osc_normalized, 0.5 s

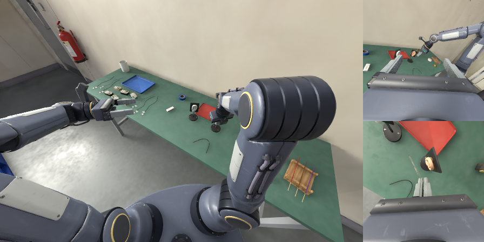R 435 -305 136, 25 -14 -96, -1 -99 14, 2. L 441 111 338, 5 -100 -7, -93 -7 35, 110. Camera 48 -15 674, 63 -13 -77, -20 -98 0

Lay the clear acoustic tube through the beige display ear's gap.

[-0.028, -0.037, -0.004, -0.016, 0.004, -0.085, 0.99, 0.000, 0.000, 0.000, 0.000, 0.000, 0.000, -1.00]
